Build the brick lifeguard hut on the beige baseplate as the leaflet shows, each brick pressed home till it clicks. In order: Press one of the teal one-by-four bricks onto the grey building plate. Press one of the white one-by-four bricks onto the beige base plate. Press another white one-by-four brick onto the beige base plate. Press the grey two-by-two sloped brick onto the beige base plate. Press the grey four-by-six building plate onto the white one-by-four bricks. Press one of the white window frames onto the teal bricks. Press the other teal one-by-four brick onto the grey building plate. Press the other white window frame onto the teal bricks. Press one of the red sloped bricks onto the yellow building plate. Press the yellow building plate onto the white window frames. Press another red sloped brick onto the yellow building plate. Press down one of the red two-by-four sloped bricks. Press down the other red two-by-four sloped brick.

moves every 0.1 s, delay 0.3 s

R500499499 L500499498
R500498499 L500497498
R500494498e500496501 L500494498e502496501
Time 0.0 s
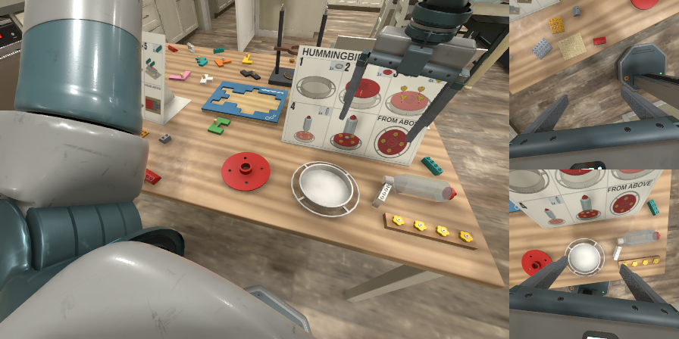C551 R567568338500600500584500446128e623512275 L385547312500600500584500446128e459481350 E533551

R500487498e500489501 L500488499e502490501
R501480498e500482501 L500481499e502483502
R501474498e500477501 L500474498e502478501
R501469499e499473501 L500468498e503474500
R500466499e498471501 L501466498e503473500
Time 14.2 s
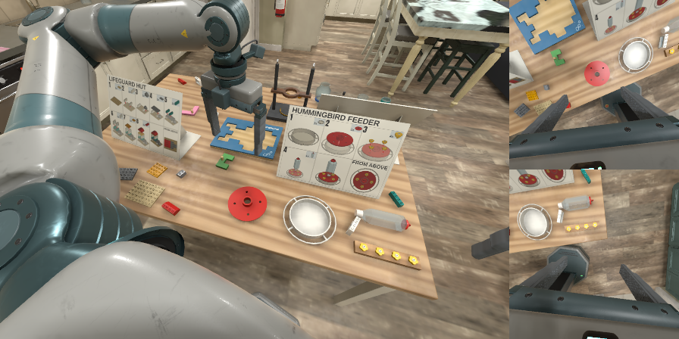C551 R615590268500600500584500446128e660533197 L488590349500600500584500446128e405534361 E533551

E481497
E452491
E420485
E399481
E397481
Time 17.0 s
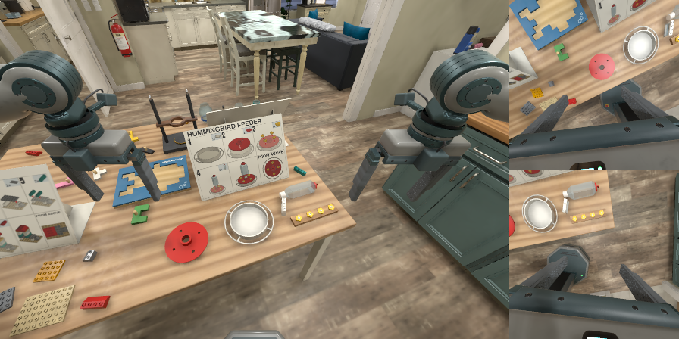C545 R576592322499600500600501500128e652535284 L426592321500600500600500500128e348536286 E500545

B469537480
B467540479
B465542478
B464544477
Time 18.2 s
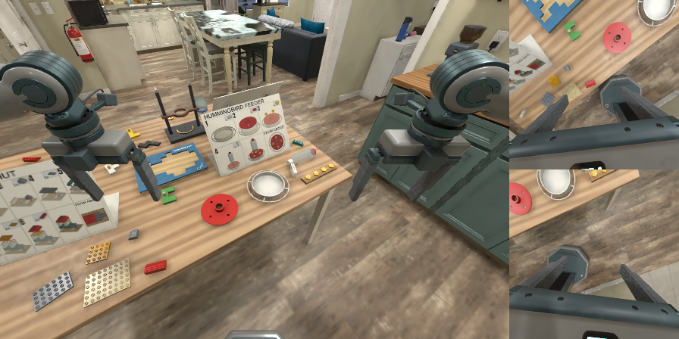C545 R576592322499600500600501500128e653535286 L426592322500600500600500500128e349536286 E500545

B454557470
B453557470
B453558470
B453558470
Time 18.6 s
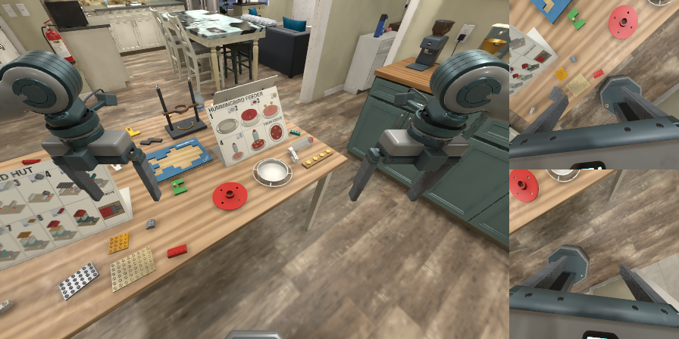C545 R576592322499600500600501500128e653535286 L426592322500600500600500500128e349536287 E500545

B452559469
B452559469
B452559469
B452559470
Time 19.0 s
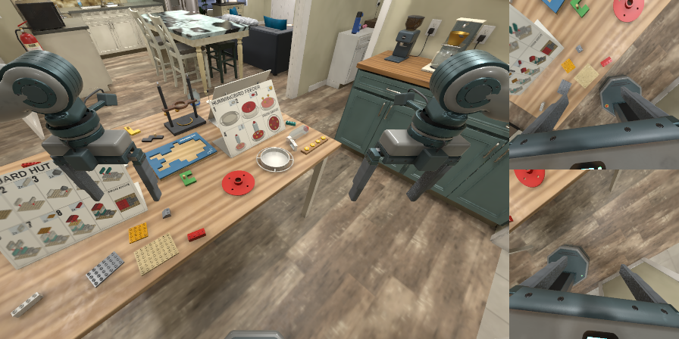C545 R576592322499600500600501500128e653535286 L426592322500600500600500500128e349536287 E500545

B452559470
B452558469
B453558469
B453558470
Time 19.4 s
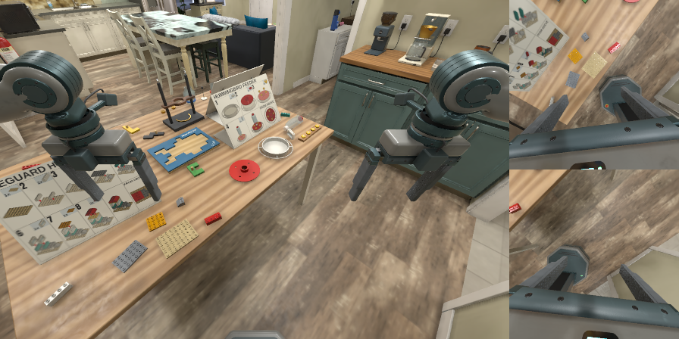C545 R576592322499600500600501500128e653535286 L426592322500600500600500500128e349536287 E500545

B453557470
B454556471
B455555471
B456554472
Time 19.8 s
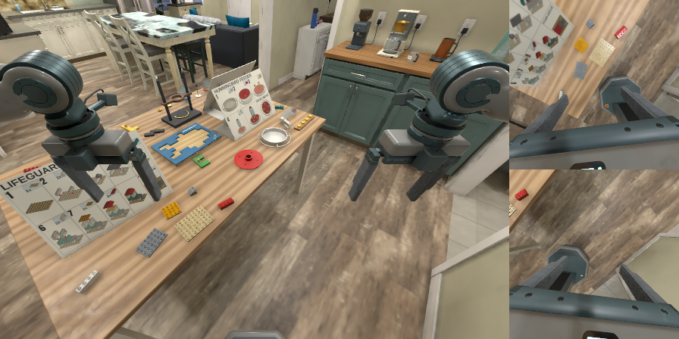C545 R576592322499600500600501500128e653536287 L426592322500600500600500500128e349536287 E500545

B457553472
B458552473
B459550474
B460549475
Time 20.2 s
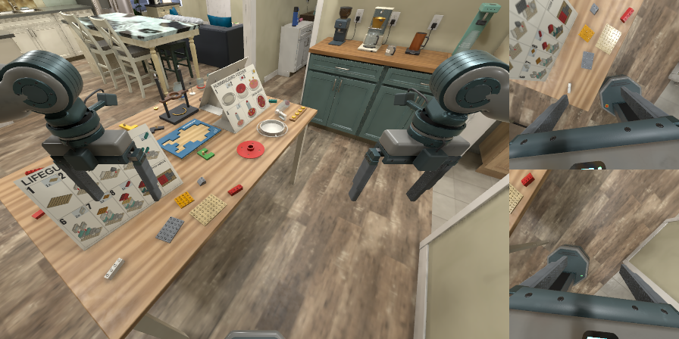C545 R576592322500600500600500500128e651536283 L426592322500600500600500500128e348536286 E500545

B461547475
B462545476
B464543477
B466542478
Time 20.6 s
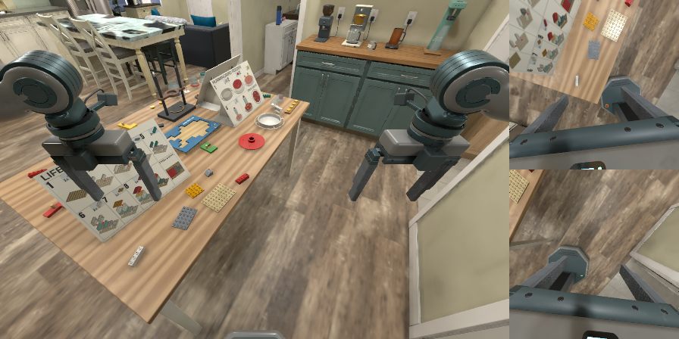C545 R576592322500600500600500500128e653536287 L426592322500600500600500500128e350536287 E500545

B468540479
B469537481
B471535482
B473533483
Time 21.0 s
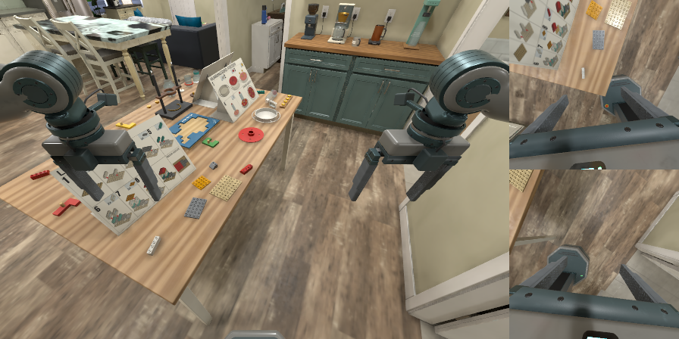C544 R576592322500600500600500500128e653536287 L426592322500600500600500500128e350536287 E500545

B474530484
B476527485
B479525486
B481523488
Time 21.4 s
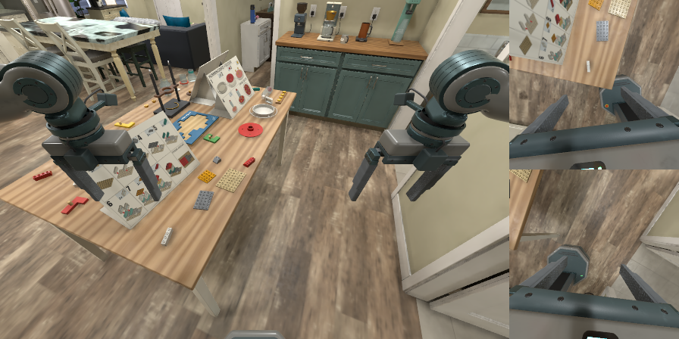C544 R576592322500600500600500500128e653536287 L426592322500600500600500500128e350536287 E500545

B483521489
B485518491
B487515492
B489512493
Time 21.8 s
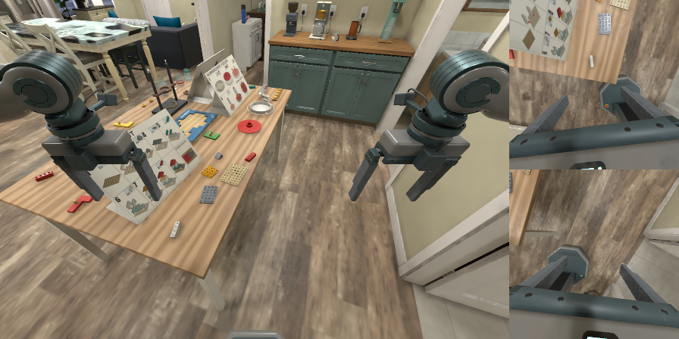C544 R576592322500600500600500500128e653536287 L426592322500600500600500500128e350536287 E500545

B492509495
B494507497
B497504498
B499502499
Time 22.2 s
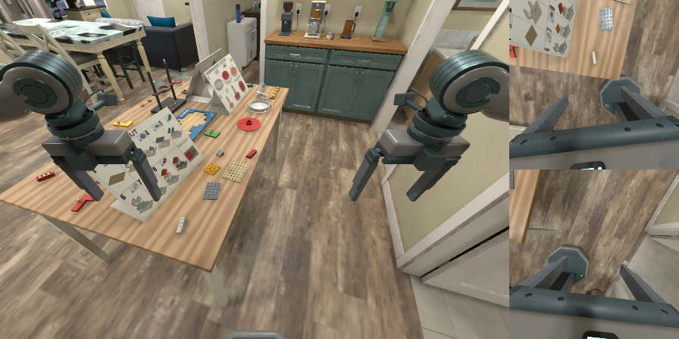C545 R576592322500600500600500500128e653536287 L426592322500600500600500500128e350536287 E500545

B499503499
B498506497
B497510494
B496515492
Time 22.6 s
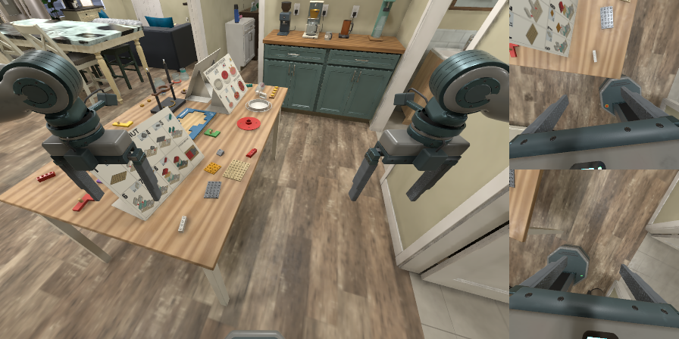C545 R576592322500600500600500500128e653536287 L426592322500600500600500500128e350536287 E500545

B495519490
B493523488
B492527486
B492531484
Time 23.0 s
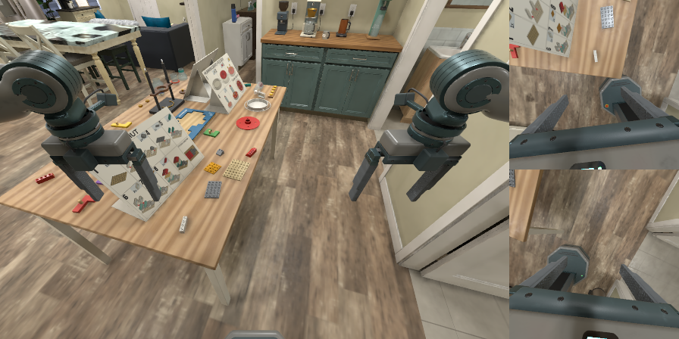C545 R576592322499600500600501500128e652535286 L426592321500600500600500500128e349536286 E500545

B491535482
B489538480
B488542478
B488545477
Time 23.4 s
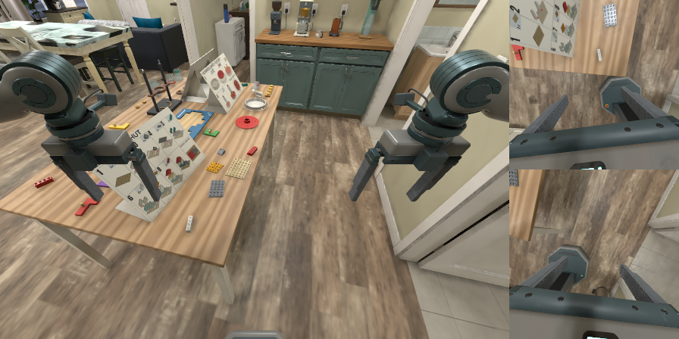C545 R576592322499600500600501500128e653535286 L426592322500600500600500500128e349536286 E500545

B487549475
B486552473
B485555472
B485557471
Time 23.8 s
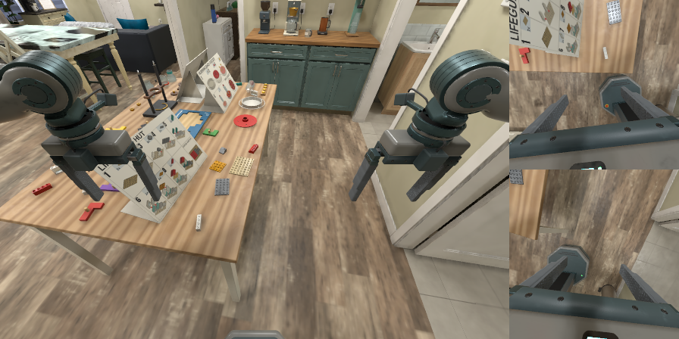C545 R576592322499600500600501500128e653535286 L426592322500600500600500500128e349536287 E500545

B485560469
B484562467
B483564467
B483566466
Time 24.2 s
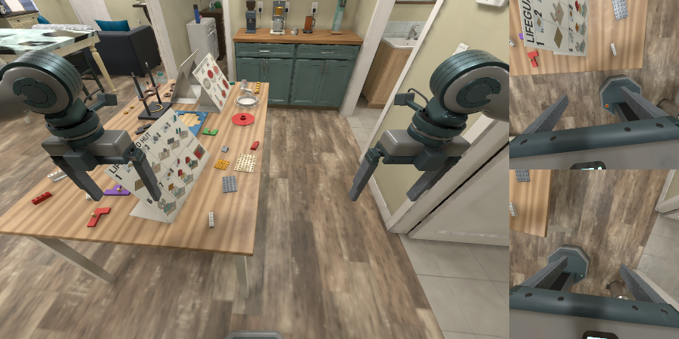C545 R576592322499600500600501500128e650535284 L426592322500600500600500500128e347536287 E500545

B482568465
B482570464
B482571464
B482571463
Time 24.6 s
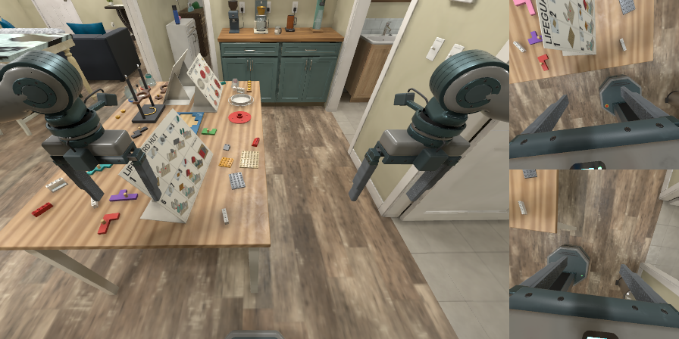C545 R576592322499600500600501500128e653535286 L426592322500600500600500500128e349536287 E500545

B481572463
B481573462
B481573462
B482572462
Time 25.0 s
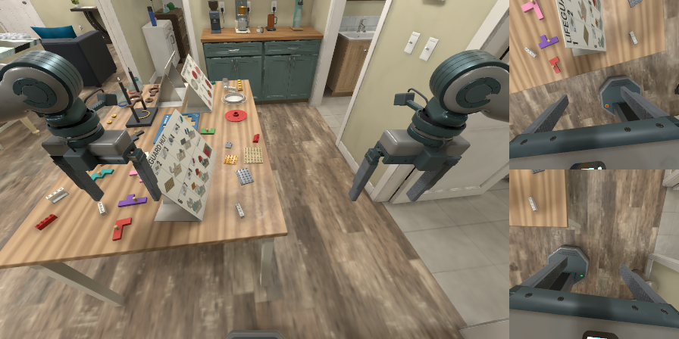C545 R576592322499600500600501500128e653536287 L426592322500600500600500500128e350536287 E500545

B482572463
B481572463
B481571463
B482570464
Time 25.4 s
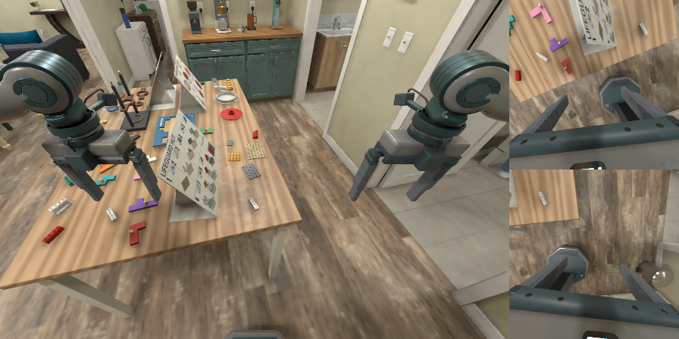C544 R576592322499600500600501500128e653536287 L426592322500600500600500500128e350536287 E500545

B482569465
B483568465
B483566466
B483563467
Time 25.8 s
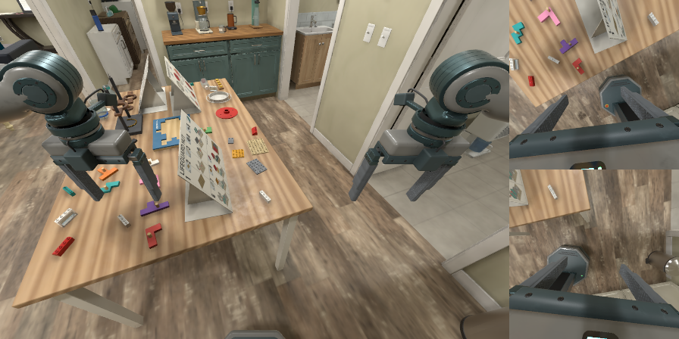C544 R576592322499600500600501500128e653536287 L426592322500600500600500500128e350536287 E500545

B484561468
B485559470
B485556471
B486553472
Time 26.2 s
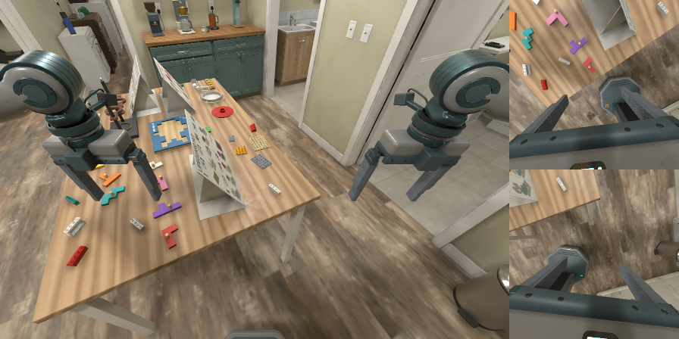C545 R576592322500600500600500500128e653536286 L426592322500600500600500500128e350536287 E500545

B487551474
B487548476
B488544477
B489540479
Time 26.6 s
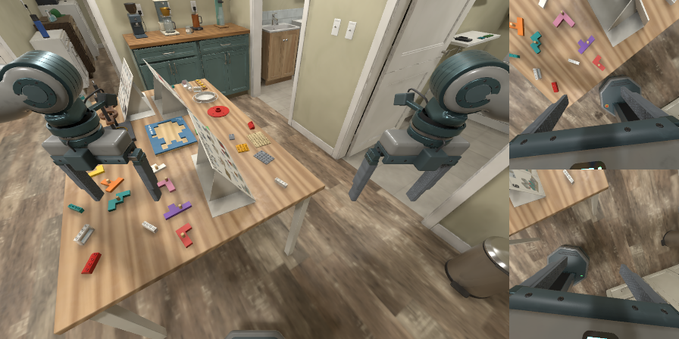C545 R576592322500600500600500500128e653535287 L426592322500600500600500500128e350536287 E500545

B490537481
B491533483
B492529485
B493525487
